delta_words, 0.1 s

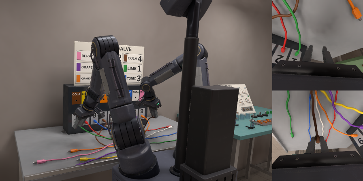R 129 340 1343, 29 88 38, -69 -8 72, 14. L -292 377 1187, -45 85 26, -50 0 -87, 29. Base. Camera 475, 1 14 99, 100 -5 0

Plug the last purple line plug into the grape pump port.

R left 44 up 27 near 1 tipaway 1 ccw 9 tipleft 2 close 14 L right 7 down 3 near 30 ccw 10 B500500500
